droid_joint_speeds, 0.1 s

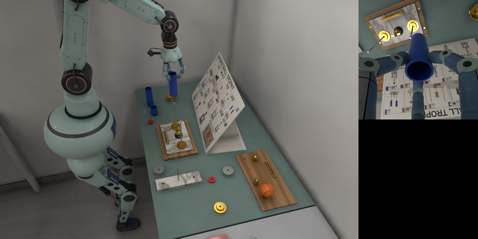R joints 3 4 115 1 55 -45, 389 -15 330, 0 1 -100, 75 67 1, 34, tips 0 -24 146, 22 13 146, -22 13 146. Torso joints 291. Base. Camera 213 -1072 1010, 14 74 -66, 97 -22 -4

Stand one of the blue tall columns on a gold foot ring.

[0.07, 0.25, 0.21, 0.01, -0.46, -0.09, 0.86, 0.000, 0.000, 0.000, 0.000, 0.000, 0.000, 0.000, 0.000, 0.000, 0.000, 0.000, 0.000, 0.00]
